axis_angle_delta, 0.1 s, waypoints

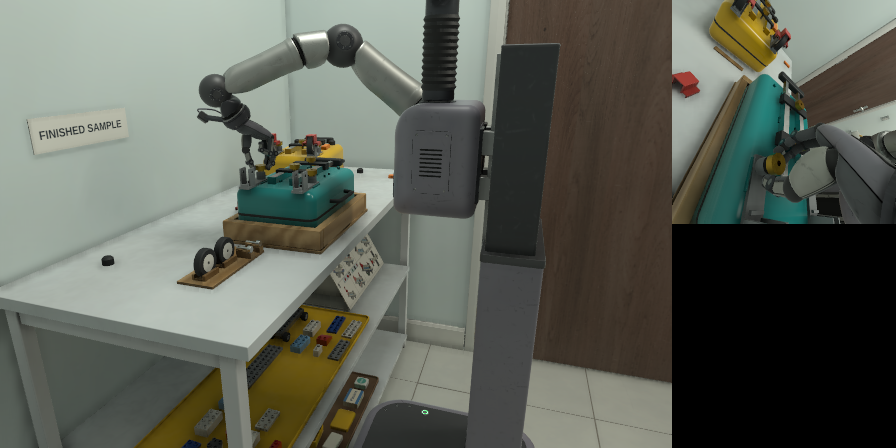R 469 -42 926, -8 5 -100, -50 -87 0, 25, tips 12 19 104, 20 58 106, 5 56 106, -8 36 47. Base. Camera -98 977 1153, 33 -89 -31, -94 -34 -1

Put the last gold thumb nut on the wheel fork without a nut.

position: 0.0 0.1 0.1; rotation: -0.09 -0.24 0.97 21.4; gripper: 3.4; thumb: 0.1 -0.4 0.0; index: 0.0 0.4 0.0; middle: 0.0 0.7 -0.1; ring: 0.0 -0.2 0.6
base: 0.0 0.1 0.0
